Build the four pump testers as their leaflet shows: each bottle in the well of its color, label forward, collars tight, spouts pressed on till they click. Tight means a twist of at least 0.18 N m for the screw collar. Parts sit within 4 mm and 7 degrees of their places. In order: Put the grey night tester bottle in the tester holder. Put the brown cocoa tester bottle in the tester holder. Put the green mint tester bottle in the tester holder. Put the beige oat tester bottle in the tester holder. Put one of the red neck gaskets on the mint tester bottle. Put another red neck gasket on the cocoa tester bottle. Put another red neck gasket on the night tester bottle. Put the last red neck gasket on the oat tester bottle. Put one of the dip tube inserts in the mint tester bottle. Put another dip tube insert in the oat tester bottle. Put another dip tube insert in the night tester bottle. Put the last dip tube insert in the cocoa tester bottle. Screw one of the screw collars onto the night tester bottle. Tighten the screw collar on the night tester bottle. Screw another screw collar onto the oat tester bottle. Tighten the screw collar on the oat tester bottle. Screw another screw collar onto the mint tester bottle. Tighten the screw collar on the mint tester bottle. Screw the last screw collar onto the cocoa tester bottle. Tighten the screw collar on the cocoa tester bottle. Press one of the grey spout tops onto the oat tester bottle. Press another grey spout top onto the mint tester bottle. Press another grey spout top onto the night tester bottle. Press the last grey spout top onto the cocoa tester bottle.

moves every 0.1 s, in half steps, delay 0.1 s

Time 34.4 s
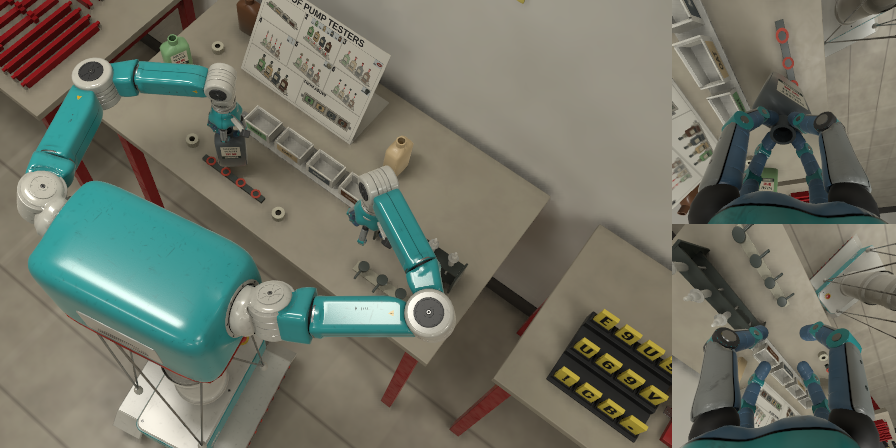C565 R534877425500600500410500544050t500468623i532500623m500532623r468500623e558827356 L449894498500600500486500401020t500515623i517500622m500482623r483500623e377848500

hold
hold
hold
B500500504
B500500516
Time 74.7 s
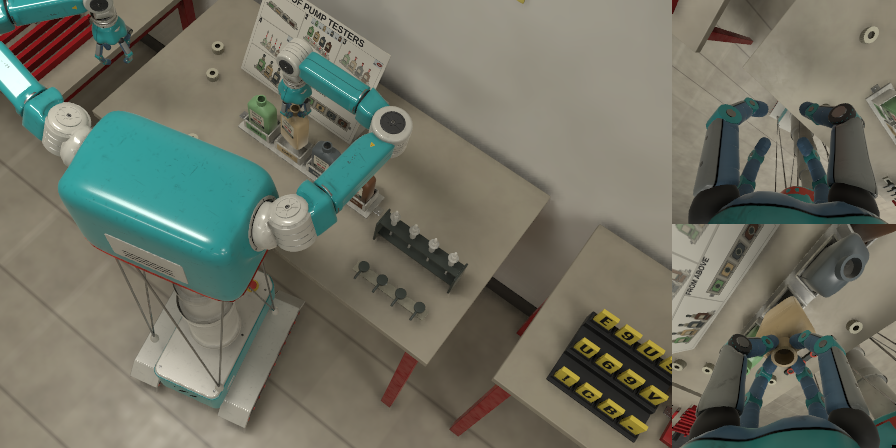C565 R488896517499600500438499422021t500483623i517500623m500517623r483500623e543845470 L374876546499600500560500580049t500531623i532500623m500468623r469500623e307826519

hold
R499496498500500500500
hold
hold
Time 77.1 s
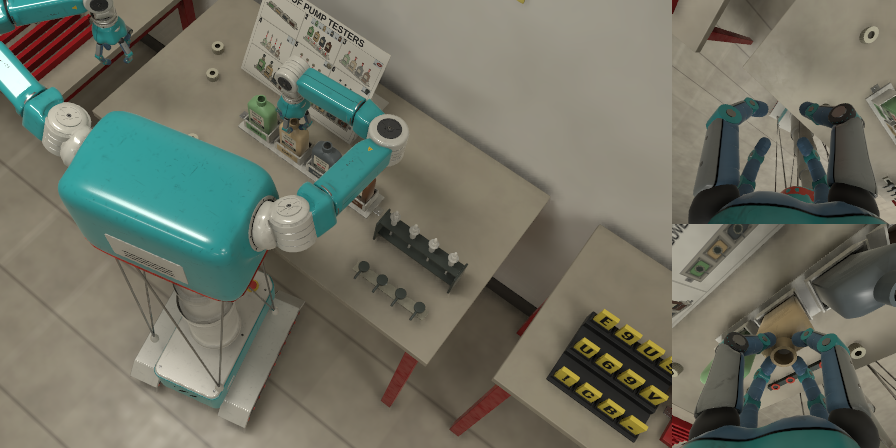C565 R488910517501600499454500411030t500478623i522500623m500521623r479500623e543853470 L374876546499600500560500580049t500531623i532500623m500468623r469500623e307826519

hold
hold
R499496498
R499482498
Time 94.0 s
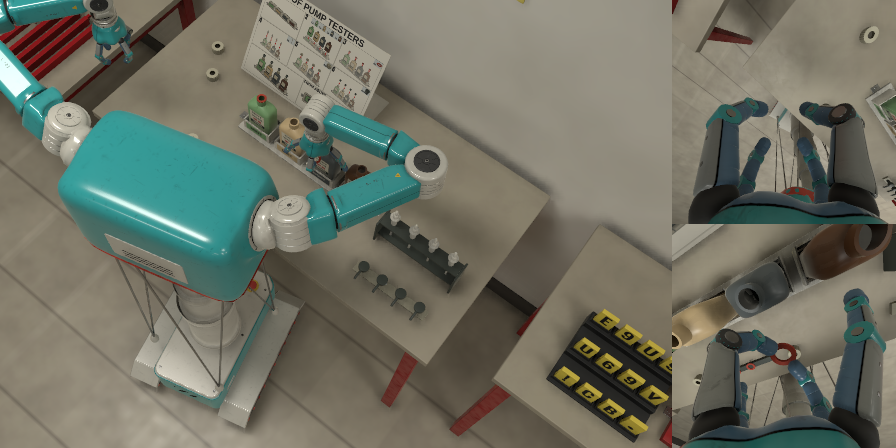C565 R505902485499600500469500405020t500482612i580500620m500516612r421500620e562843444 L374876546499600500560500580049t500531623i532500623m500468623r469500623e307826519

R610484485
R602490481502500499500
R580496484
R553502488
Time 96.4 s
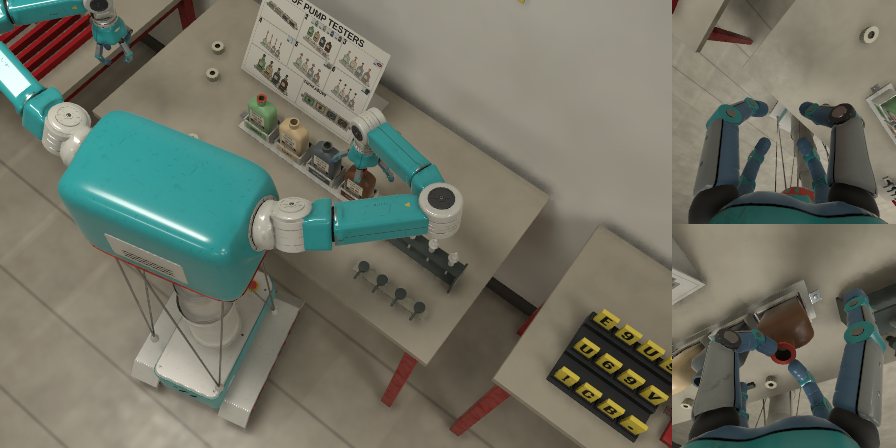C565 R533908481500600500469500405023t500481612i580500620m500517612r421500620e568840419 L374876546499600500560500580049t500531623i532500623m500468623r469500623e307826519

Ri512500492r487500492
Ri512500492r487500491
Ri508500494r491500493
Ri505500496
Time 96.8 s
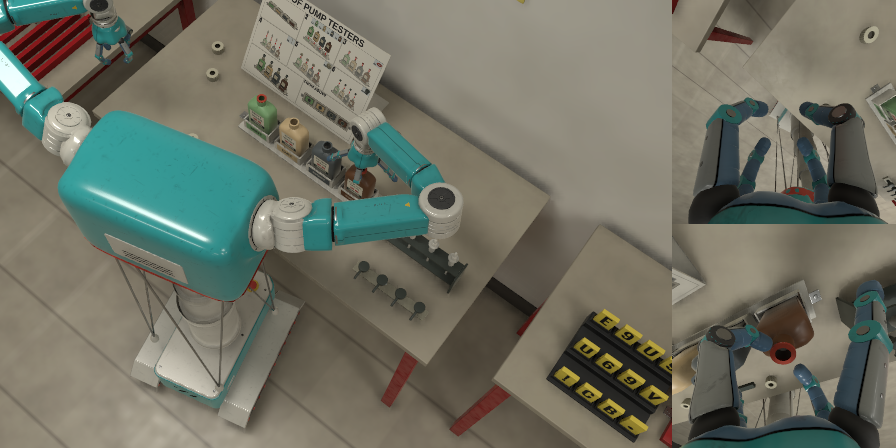C565 R533908481500600500469500405037t500475612i592500612m500525612r408500612e568840419 L374876546499600500560500580049t500531623i532500623m500468623r469500623e307826519

R500496500i502500498r497500497
R500490500i501500499m500500499
R497480499i502500498r499500499
R491466499i503500497r499500499
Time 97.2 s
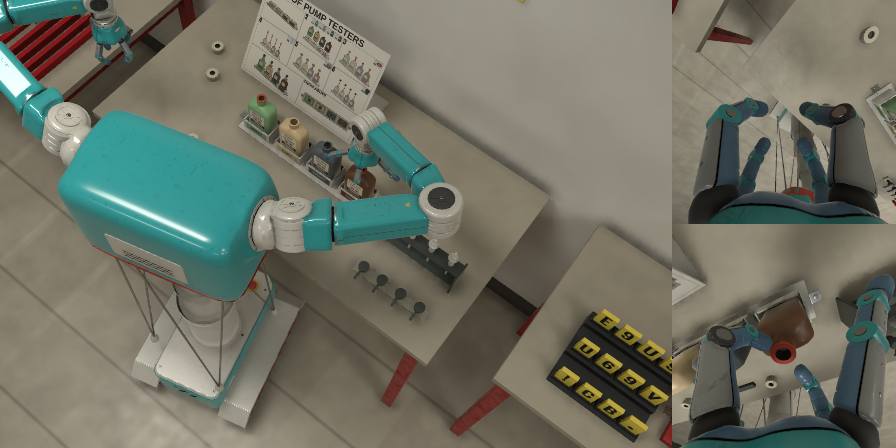C565 R533907481500600500469500405037t500474612i594500611m500525611r405500609e568839419 L374876546499600500560500580049t500531623i532500623m500468623r469500623e307826519

R472462500e498484512
R443470503e497490531
R417484507i503500497e490504562
R394500509
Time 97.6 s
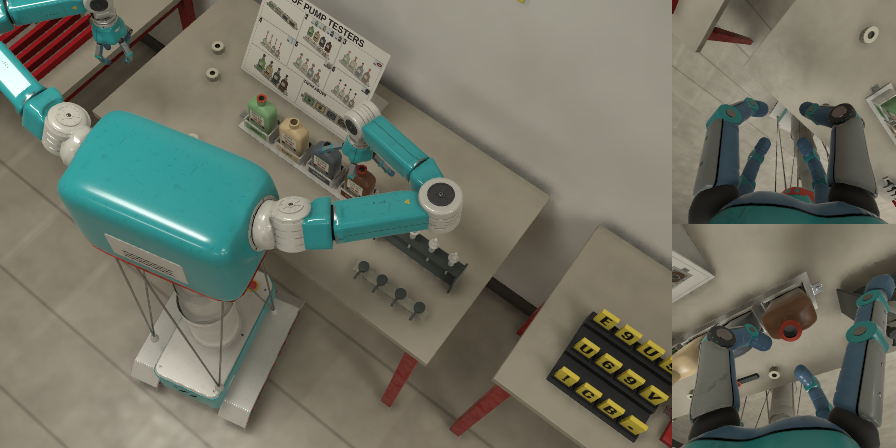C565 R524901481500600501469501405037t500474612i594500610m500525611r404500608e567837426 L374876546499600500560500580049t500531623i532500623m500468623r469500623e307826519

R383514509
R383528509
R387542508
R393552508
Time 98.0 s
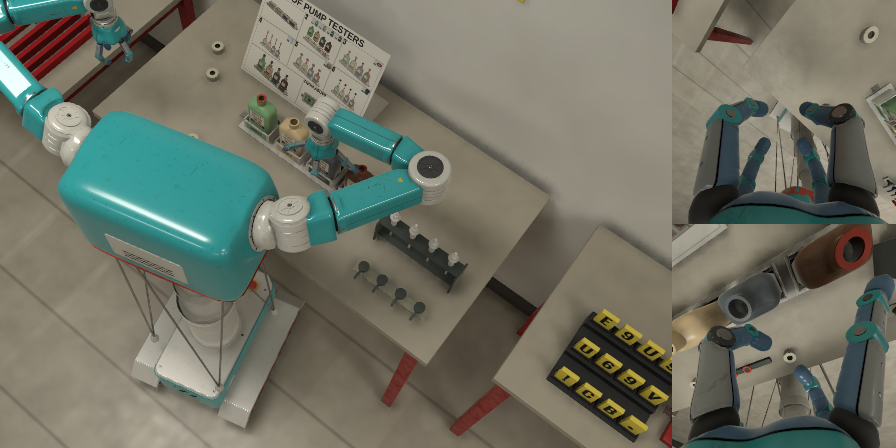C565 R500905484501600500469501405037t500474612i594500610m500525611r404500608e560846449 L374876546499600500560500580049t500531623i532500623m500468623r469500623e307826519

R398558508499500503500
R397560506
R397562506
R398562508
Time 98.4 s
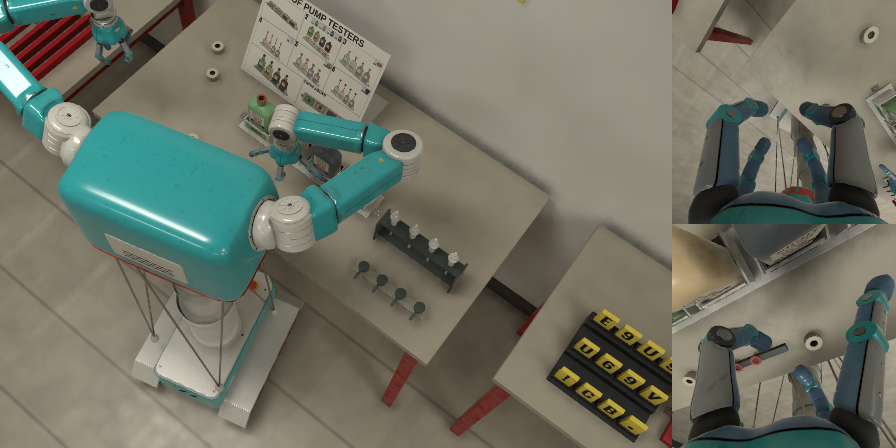C565 R481917485500600500469500405037t500474612i594500610m500525611r404500608e549856463 L374876546499600500560500580049t500531623i532500623m500468623r469500623e307826519

R400560507
R406558507
R420552506
R443542503
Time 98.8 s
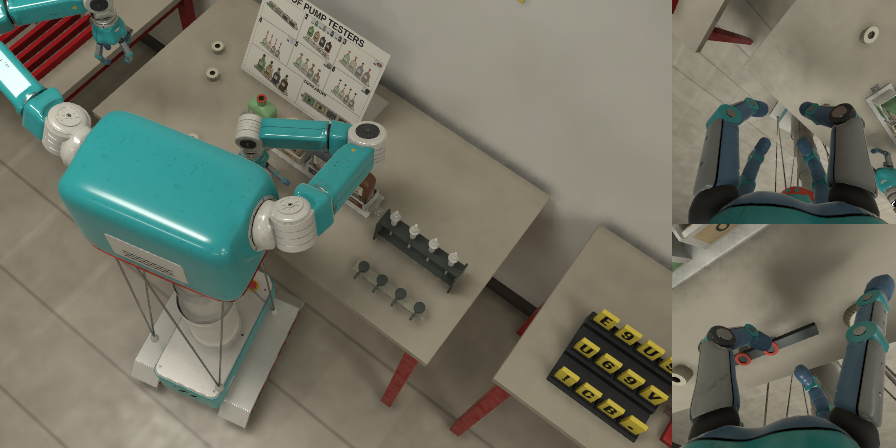C565 R457932488500600500469500405037t500474612i594500610m500525611r404500608e526871477 L374876546499600500560500580049t500531623i532500623m500468623r469500623e307826519

R468526502
R487510501500498500500
hold
hold
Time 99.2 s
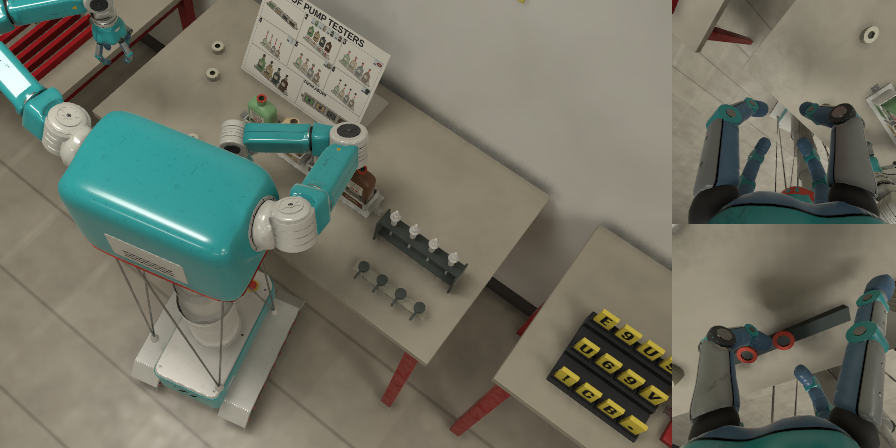C565 R451937488500600500470500405037t500474612i594500610m500525611r404500608e522873478 L374876546499600500560500580049t500531623i532500623m500468623r469500623e307826519

hold
hold
R502516499
R502532499503502501500
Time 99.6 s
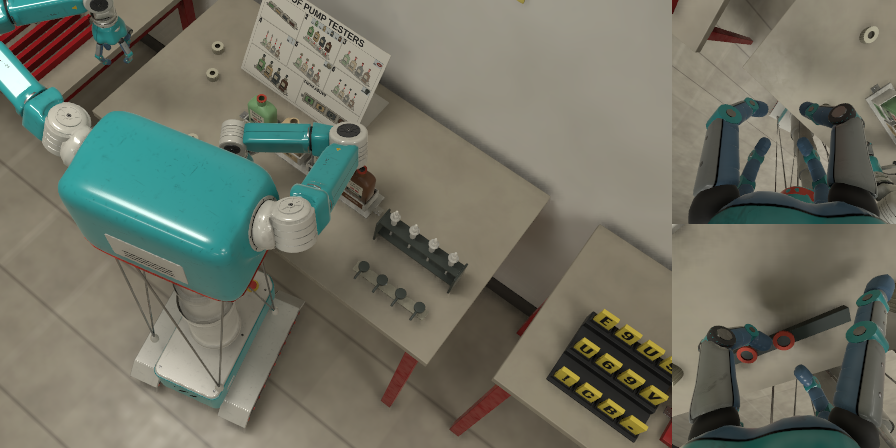C565 R451937488500600500470500405037t500474612i594500610m500525611r404500608e522874478 L374876546499600500560500580049t500531623i532500623m500468623r469500623e307826519

R500532500
R500522500
R499514498
hold
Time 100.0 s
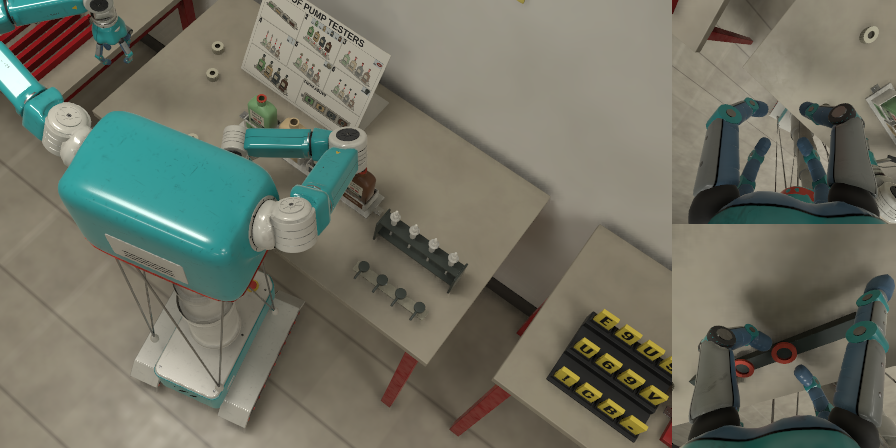C565 R451944488500600501469500405037t500474612i594500610m500525611r404500608e522877477 L374876546499600500560500580049t500531623i532500623m500468623r469500623e307826519

hold
hold
Rt500505499i502500498m500495500
hold
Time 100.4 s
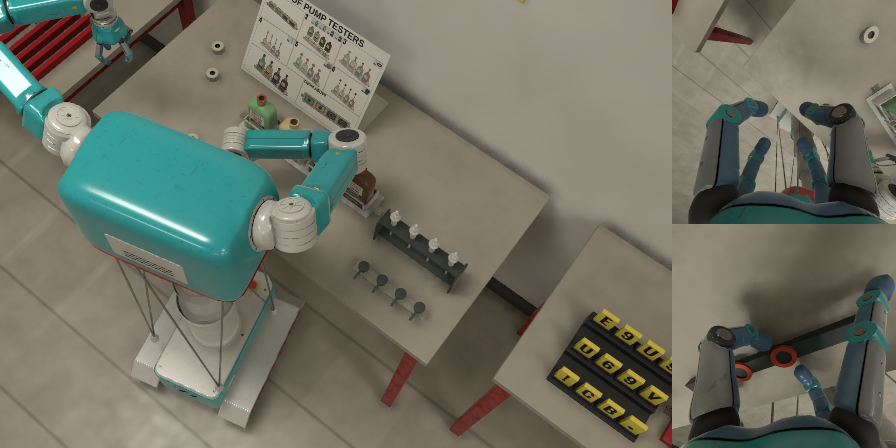C565 R451944488499600501469501405037t500475612i594500610m500525611r404500608e522877477 L374876546499600500560500580049t500531623i532500623m500468623r469500623e307826519

Rt500505500
Rt500503500m500495500
Rt500503500m500495500
Rt500503500m500495500
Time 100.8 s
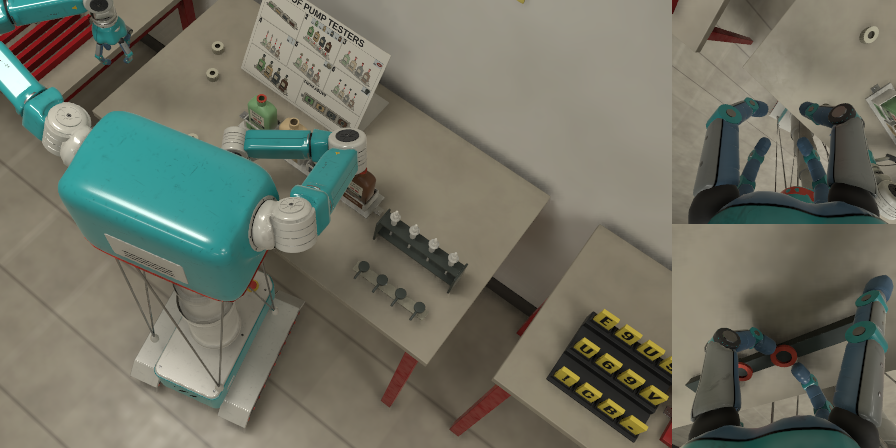C565 R451944488499600501469501405027t500480611i593500611m500520611r404500608e522877477 L374876546499600500560500580049t500531623i532500623m500468623r469500623e307826519

Rt500503500m500495500
Rt500499500m500499500
Rt500501499i502500498m500497498r501500501
Rt500502497i499500501m500495496r503500503
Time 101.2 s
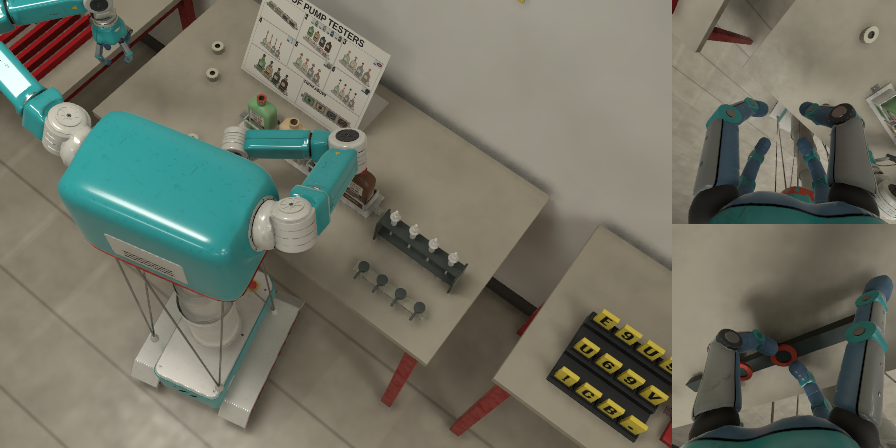C565 R451944488499600501469501405022t500481611i593500611m500517612r404500608e522877477 L374876546499600500560500580049t500531623i532500623m500468623r469500623e307826519

R500492500t500503498i497500503r504500504
R502480499t500504498i496500503m500495497r505500504
R511460500i496500503m500495498r505500504
R525442503i497500502r505500504
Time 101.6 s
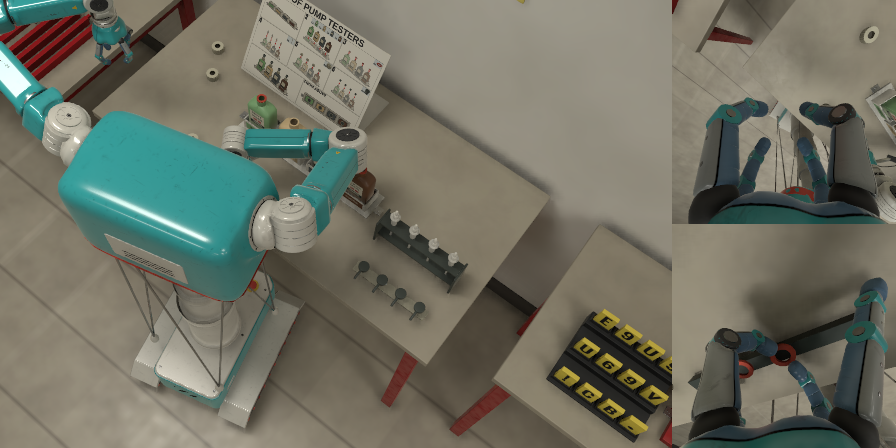C565 R452941488499600501469501405021t500482611i590500614m500516610r408500612e523875477 L374876546499600500560500580049t500531623i532500623m500468623r469500623e307826519

R543430507i496500503r506500504
R566422510
R582418513i497500502r505500504
R589418512i499500500r506500503
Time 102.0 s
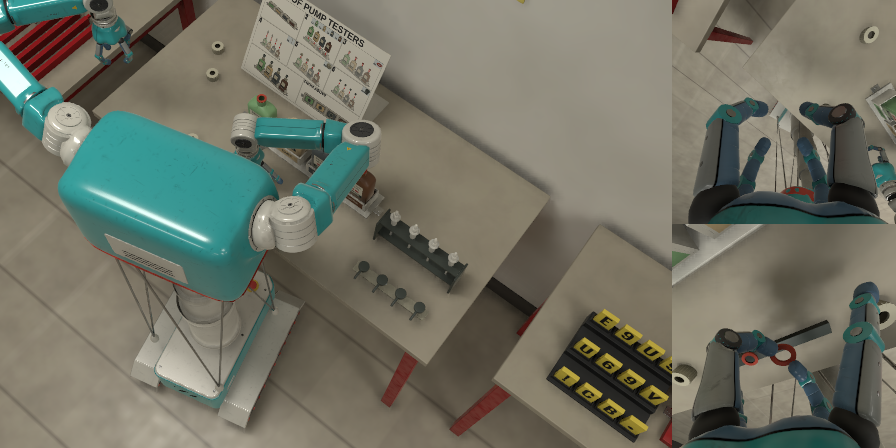C565 R463926490499600501469501405021t500482611i586500617m500516611r414500617e536863474 L374876546500600500560500580049t500531623i532500623m500468623r469500623e307826519

R589422512
R589424514i499500500r499500499
R594426515i496500502
R599432517i495500503
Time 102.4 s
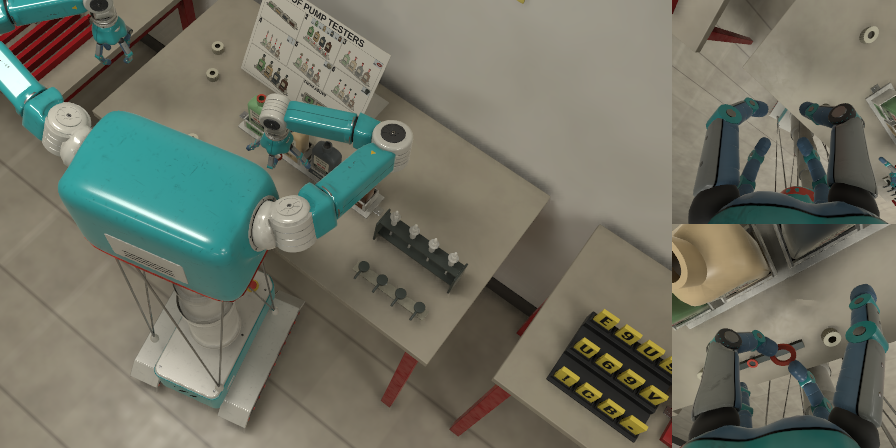C565 R482910493499600501469501405021t500482611i584500617m500516611r420500621e551849462 L374876546500600500560500580049t500531623i532500623m500468623r469500623e307826519

R599444517
R599460517
R587478513
R566492510
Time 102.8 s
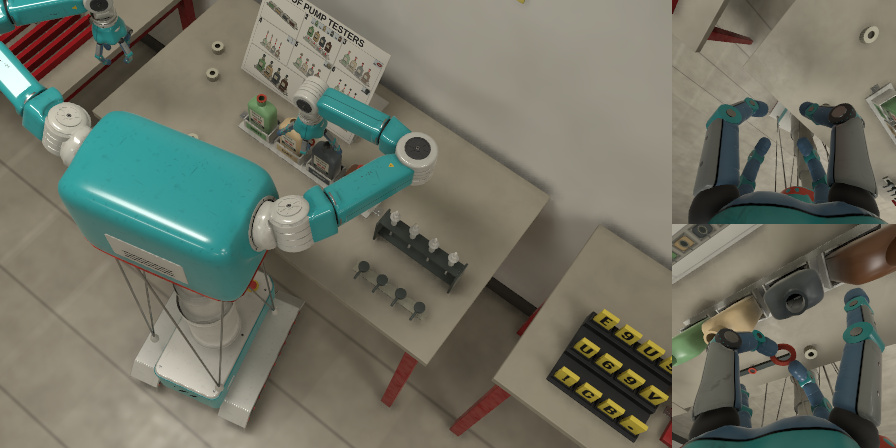C565 R504900497499600501469500405021t500482611i580500620m500516611r418500619e560843448 L374876546500600500560500580049t500531623i532500623m500468623r469500623e307826519

R539500506
R516500502
hold
hold
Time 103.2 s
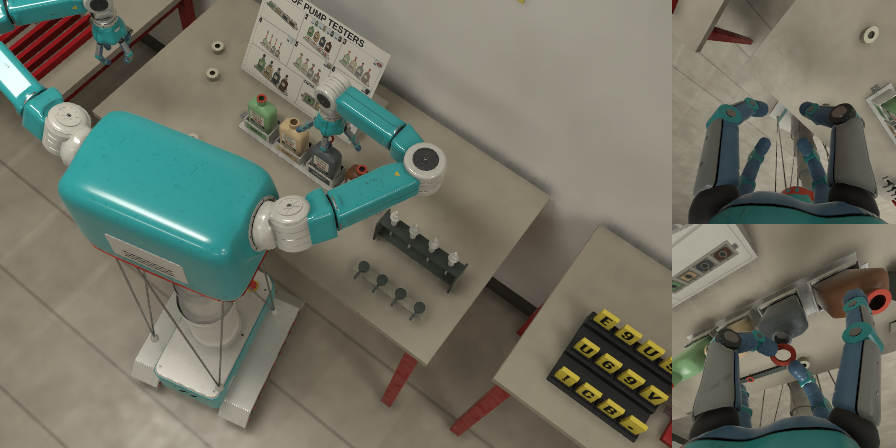C565 R511900498499600500469500405021t500482611i580500620m500516611r418500619e561842445 L374876546499600500560500580049t500531623i532500623m500468623r469500623e307826519

hold
hold
R496510500
R494520500
R496528501
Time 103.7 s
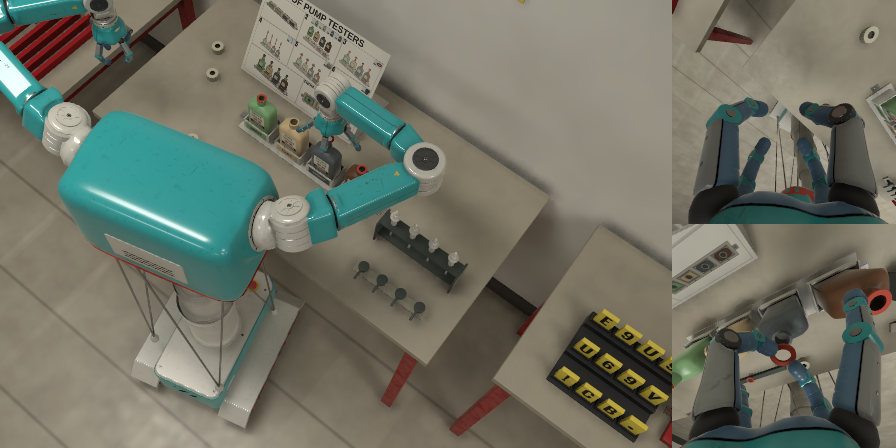C565 R511902498499600500469500405021t500482611i580500620m500516611r418500619e561844446 L374876546499600500560500580049t500531623i532500623m500468623r469500623e307826519

R500528500
R499524498
R499518498
R499510498
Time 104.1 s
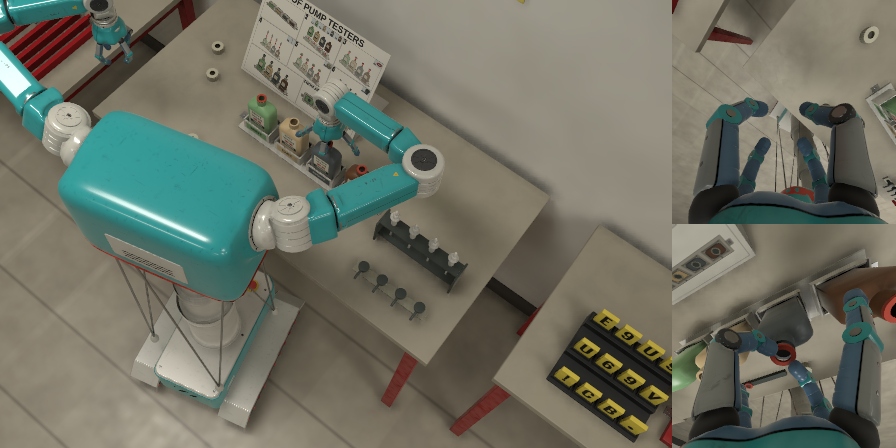C565 R510907499499600500469500405021t500482611i580500620m500516611r418500619e561846446 L374876546499600500560500580049t500531623i532500623m500468623r469500623e307826519

hold
hold
Rt500502499i499500500m500496498r496500498
Rt500501499i499500500m500499499r499500499
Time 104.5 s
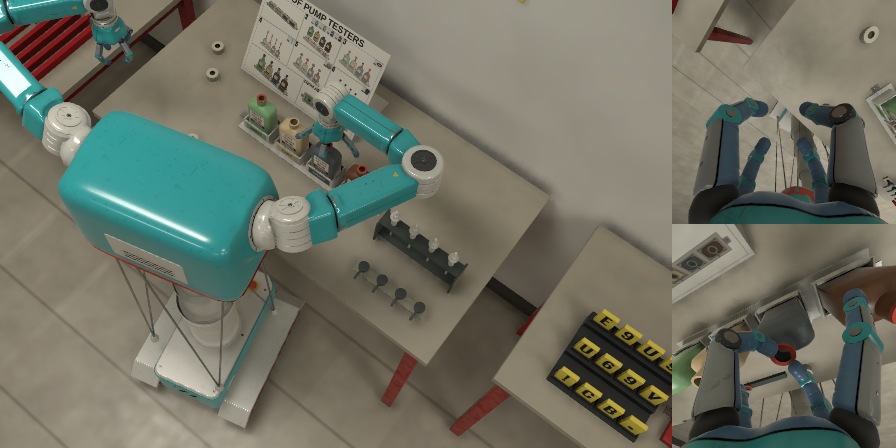C565 R510908499499600500469500405021t500482611i580500620m500516611r417500619e561847446 L374876546499600500560500580049t500531623i532500623m500468623r469500623e307826519

Rt500499500i501500500m500501500r501500500
Rt500498500i501500500m500502500r501500501
Rt500496500m500504500
Rt500493500i505500497m500508500r495500497
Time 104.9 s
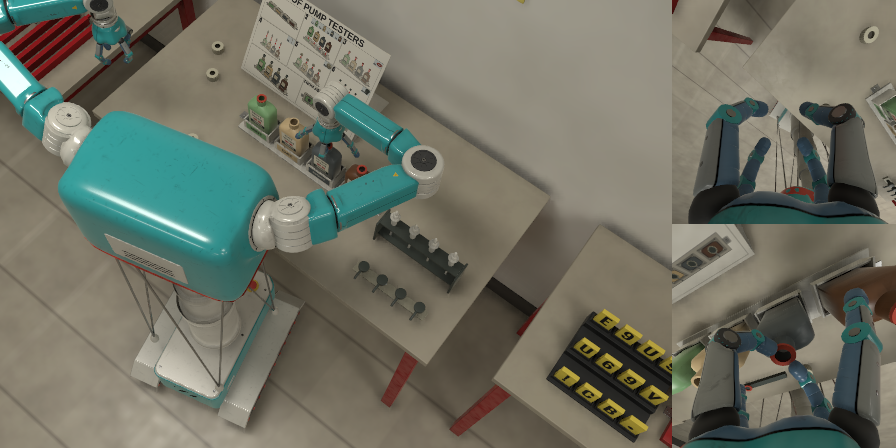C565 R510908499499600500469500405024t500480611i580500620m500518611r417500619e561847446 L374876546499600500560500580049t500531623i532500623m500468623r469500623e307826519

Rt500495500i510500494r491500494
Ri510500493r493500495
Ri509500494r495500496
Ri507500494r496500497
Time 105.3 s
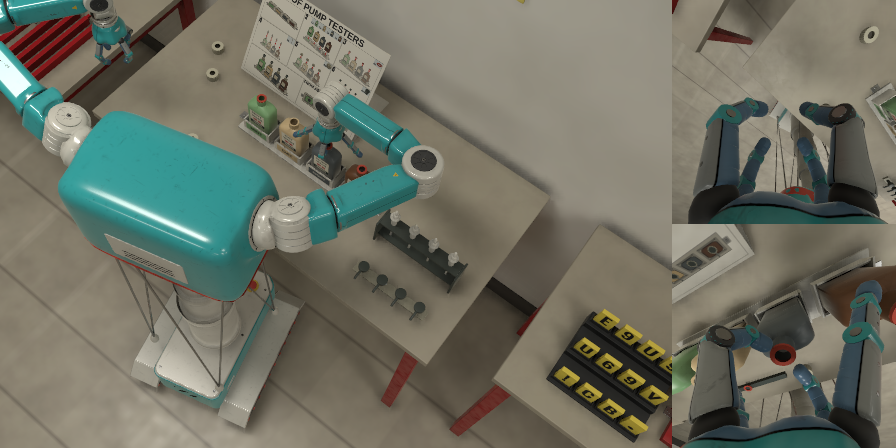C565 R510908499499600500469500405036t500475611i589500614m500524611r411500615e561847446 L374876546499600500560500580049t500531623i532500623m500468623r469500623e307826519

R500496500i507500494
R500492500m500501500
R497486499i503500497r497500497
R493472498i503500497r497500497
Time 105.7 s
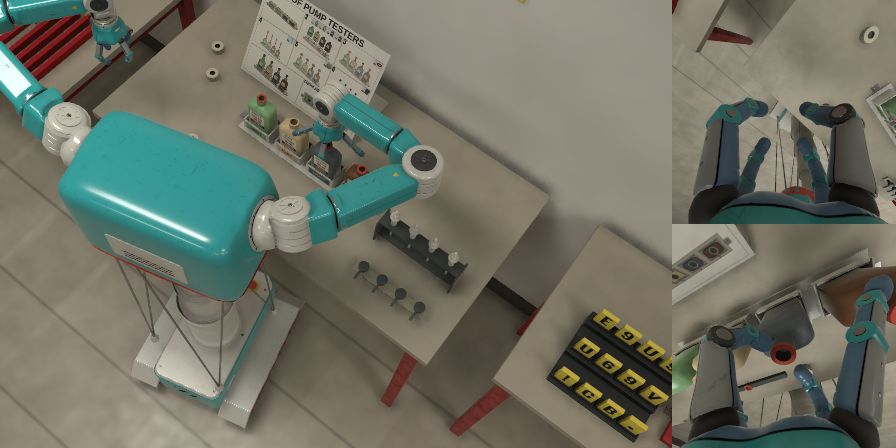C565 R510908499499600500469500405036t500475611i594500611m500525611r408500612e561847446 L374876546499600500560500580049t500531623i532500623m500468623r469500623e307826519

R484460498i503500497r497500497
R456464498i502500498r498500498
R425478495r498500498
R400496497
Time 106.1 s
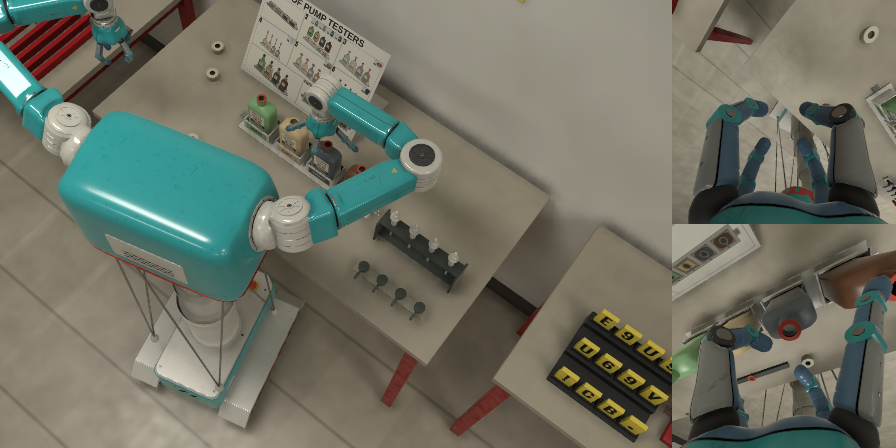C565 R504901498499600501469500405037t500475611i593500611m500525611r409500613e559844449 L374876546499600500560500580049t500531623i532500623m500468623r469500623e307826519

R386514495i502500498r497500497
R384534494499500498500i502500498e432526583
R390552494i502500498e425532577
R395564494i502500498e422550565
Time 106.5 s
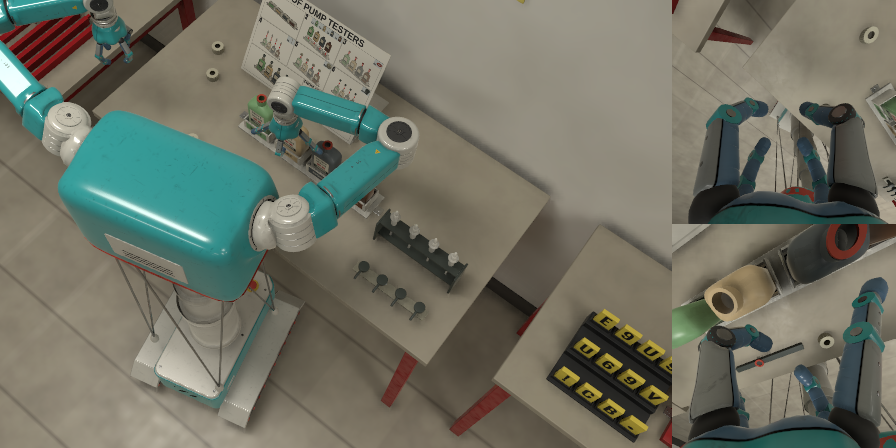C565 R477908498501600500469500405037t500475611i591500613m500525611r410500614e544850469 L374876546499600500560500580049t500531623i532500623m500468623r469500623e307826519

R399572495e421558555
R402572496
R402572496500498500500i504500497
R405570494
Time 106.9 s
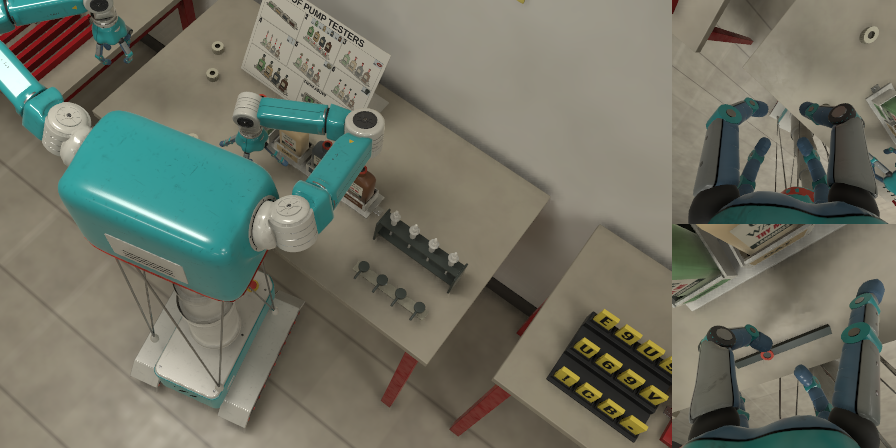C565 R459922497501600500469500405037t500475611i590500614m500525611r410500614e530859478 L374876546499600500560500580049t500531623i532500623m500468623r469500623e307826519

R412568496
R434554496i503500497
R458538497i503500497
R480520497i503500497
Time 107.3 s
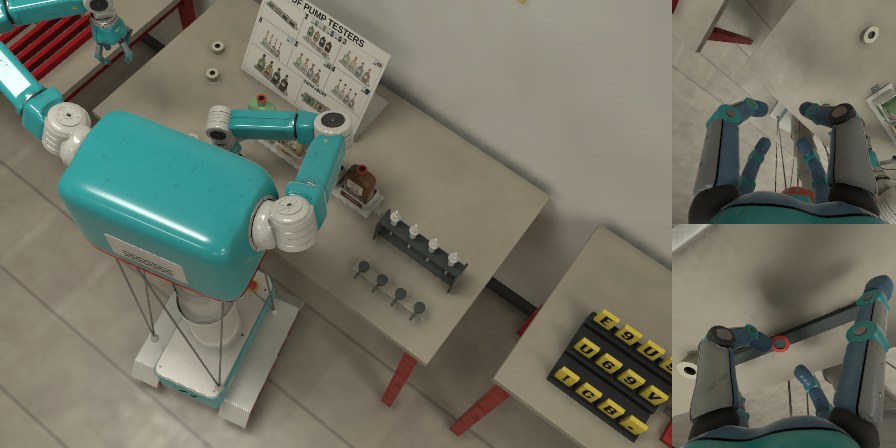C565 R441936497501600500470500405037t500475611i593500611m500525611r410500614e511870483 L374876546499600500560500580049t500531623i532500623m500468623r469500623e307826519

R493506498i502500498
hold
hold
Ri502500498
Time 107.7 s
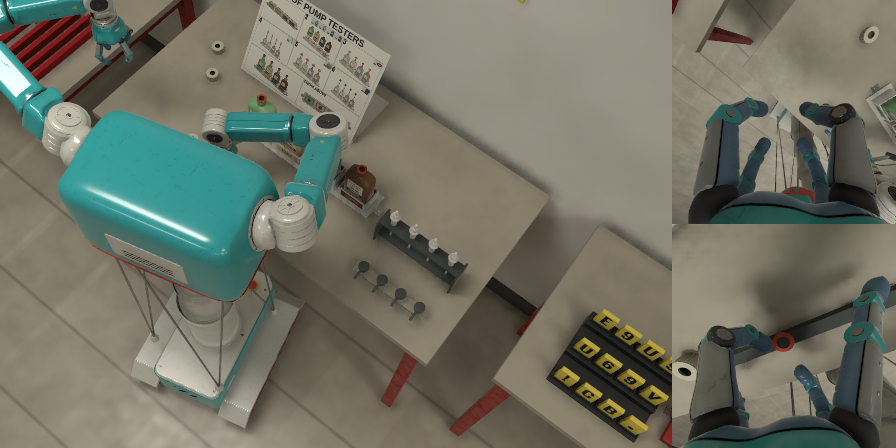C565 R440937497501600500470500405037t500475611i592500612m500525611r410500614e510871483 L374876546499600500560500580049t500531623i532500623m500468623r469500623e307826519

Ri502500498
Ri502500498
hold
R499502498
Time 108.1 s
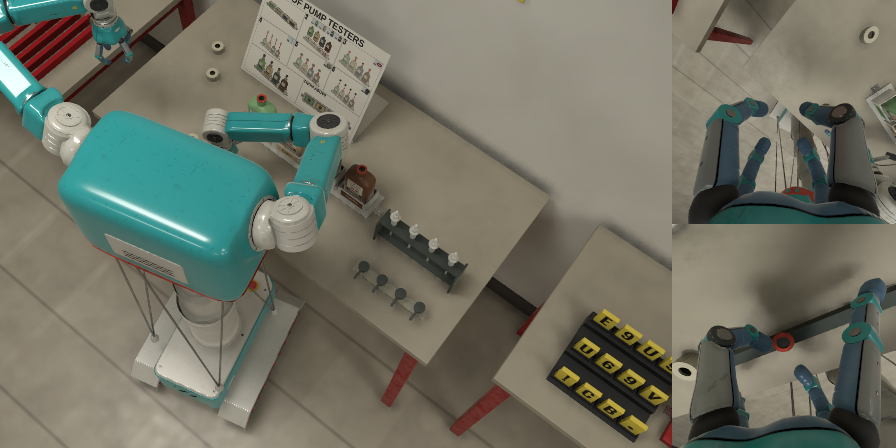C565 R440937497501600500470500405037t500475611i591500613m500525611r410500614e510871483 L374876546499600500560500580049t500531623i532500623m500468623r469500623e307826519

R500516500
R500528500498502501500
R500528500
R497522499501500502500
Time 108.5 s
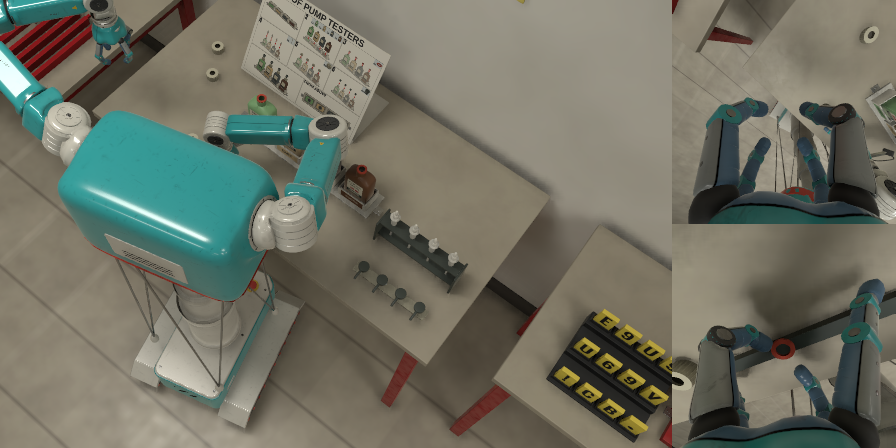C565 R441942497500600499469499405037t500475611i590500614m500525611r410500614e510874482 L374876546499600500560500580049t500531623i532500623m500468623r469500623e307826519

hold
R499502498
hold
hold
Rt500504500i506500495m500496500r494500494
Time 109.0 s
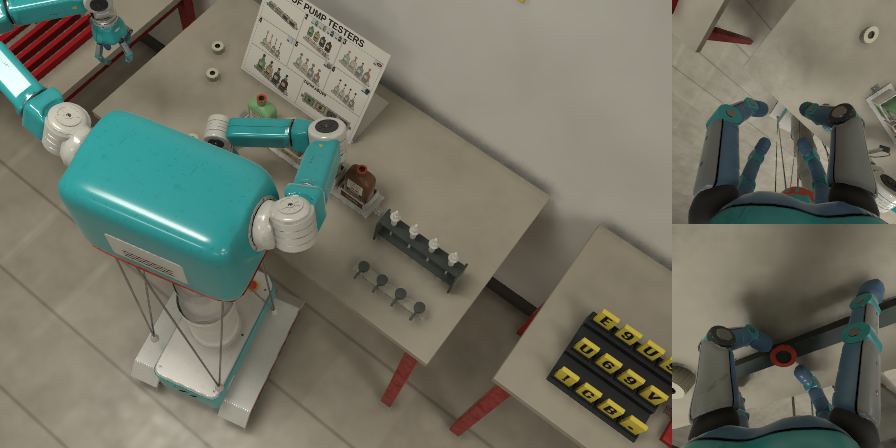C565 R440944497500600500469500405037t500475611i590500614m500525611r410500614e510875482 L374876546499600500560500580049t500531623i532500623m500468623r469500623e307826519

Rt500505500m500495500
hold
Rt500503500m500495500
Rt500503500m500495500
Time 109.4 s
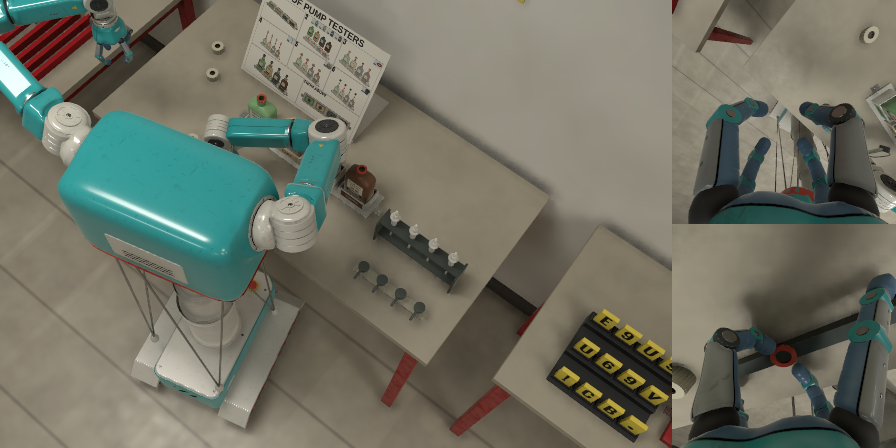C565 R440944497500600500469500405028t500480611i595500610m500521611r408500612e510875482 L374876546499600500560500580049t500531623i532500623m500468623r469500623e307826519

Ri501500499m500495500
Rt500503500m500495500
Rt500501500m500500501
Rt500501499m500497498r497500497
R500498500t500502498i498500502m500495496r499500499
R500496500i495500504r502500501
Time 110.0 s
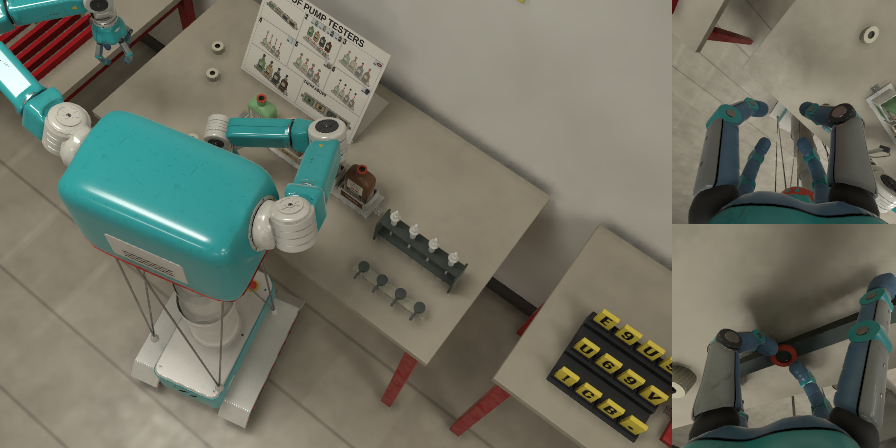C565 R440944497500600500469500405022t500482611i595500610m500517611r408500612e510875482 L374876546499600500560500580049t500531623i532500623m500468623r469500623e307826519

R502484499t500503498i494500505m500494497r503500502
R507468502i494500504m500495498r502500502
R520448507i495500504r501500500
R536430514
